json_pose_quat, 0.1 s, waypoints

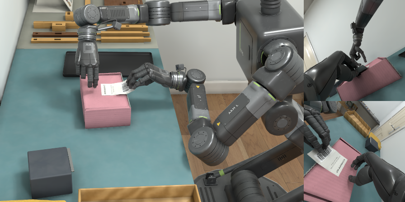R 625 -9 883, 4 -1 -100, -6 100 -1, 25, tips 15 26 125, 24 67 126, 6 65 125, -10 40 66, -21 39 60. L 492 -10 874, 87 3 -50, -50 -2 -87, 0, tips 15 -40 124, 22 -51 126, 4 -52 125, -12 -49 121, -27 -49 109. Base. Camera 611 1386 1722, -12 -83 -55, -99 10 5
{"right": {"position": [0.625, -0.009, 0.883], "rotation": [0.018, -0.029, 0.999, -0.003], "gripper": 0.025, "thumb": [0.015, 0.026, 0.125], "index": [0.024, 0.067, 0.126], "middle": [0.006, 0.065, 0.125], "ring": [-0.010, 0.040, 0.066], "little": [-0.021, 0.039, 0.060]}, "left": {"position": [0.492, -0.010, 0.874], "rotation": [0.359, -0.622, 0.603, -0.348], "gripper": 0.000, "thumb": [0.015, -0.040, 0.124], "index": [0.022, -0.051, 0.126], "middle": [0.004, -0.052, 0.125], "ring": [-0.012, -0.049, 0.121], "little": [-0.027, -0.049, 0.109]}, "base": [0.000, 0.000, 0.000]}

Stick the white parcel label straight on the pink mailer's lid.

{"right": {"position": [0.602, -0.069, 0.880], "rotation": [0.018, -0.032, 0.999, -0.005], "gripper": 0.022, "thumb": [0.015, 0.028, 0.124], "index": [0.024, 0.065, 0.125], "middle": [0.006, 0.065, 0.126], "ring": [-0.010, 0.040, 0.065]}, "left": {"position": [0.491, -0.010, 0.875], "rotation": [0.359, -0.621, 0.603, -0.348], "gripper": 0.001, "thumb": [0.016, -0.051, 0.120], "index": [0.021, -0.043, 0.122], "middle": [0.004, -0.050, 0.124], "ring": [-0.012, -0.050, 0.121], "little": [-0.028, -0.049, 0.109]}}
